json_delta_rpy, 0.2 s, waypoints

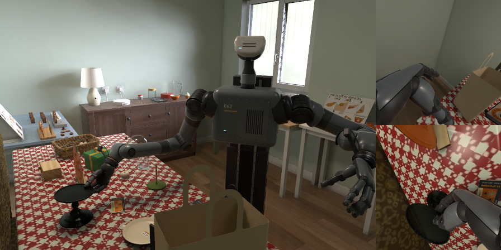R 416 -616 119, 99 -12 -7, -9 -18 -98, 0, tips 17 41 123, 24 55 125, 6 52 124, -13 49 121. L 488 332 309, 33 -71 -63, -90 -43 1, 96, tips 17 13 122, 29 -106 123, 6 -107 125, -18 -107 121. Base. Camera 1320 180 715, -91 -33 -27, -34 94 1

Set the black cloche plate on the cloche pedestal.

{"right": {"position": {"x": 1.0, "y": -0.3, "z": -7.0}, "thumb": {"thumb_x": 5.0, "thumb_y": 34.6, "thumb_z": -20.0}, "index": {"index_x": -2.0, "index_y": -21.8, "index_z": -10.9}, "middle": {"middle_x": 0.0, "middle_y": -11.1, "middle_z": -5.8}, "ring": {"ring_x": 0.0, "ring_y": -4.9, "ring_z": -2.5}}, "left": {"position": {"x": -0.1, "y": 0.1, "z": -0.2}, "rotation": {"roll": -0.2, "pitch": -0.1, "yaw": 0.0}, "thumb": {"thumb_x": -0.1, "thumb_y": 0.0, "thumb_z": 0.0}, "middle": {"middle_x": 0.0, "middle_y": 0.1, "middle_z": 0.0}}}
